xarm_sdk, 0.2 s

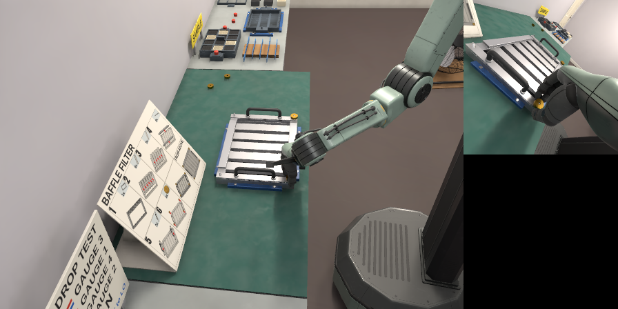R 484 247 50, 2 -3 -100, 29 -96 3, 27, tips 19 33 148, 31 79 150, 8 79 150, -13 48 79. Base. Camera 375 1149 976, 23 -70 -67, -96 -26 -6
arm.set_servo_cartesian([483.9, 247.2, 50.2, 178.4, -0.4, 16.8])
arm.set_gripper_position(200)
arm.move_thumb(19.4, 32.7, 148.3)
arm.move_index(31.2, 78.8, 150.1)
arm.move_middle(8.2, 79.0, 149.9)
arm.move_ring(-13.4, 48.3, 79.3)
base.move(0.0, 0.0, 0.0)

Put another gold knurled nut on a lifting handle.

arm.set_servo_cartesian([483.9, 247.3, 58.1, 178.4, -0.4, 16.8])
arm.set_gripper_position(203)
arm.move_thumb(19.5, 32.6, 148.2)
arm.move_index(31.3, 78.8, 149.9)
arm.move_middle(8.2, 79.5, 149.7)
arm.move_ring(-13.4, 48.3, 79.4)
base.move(0.1, 0.0, 0.0)
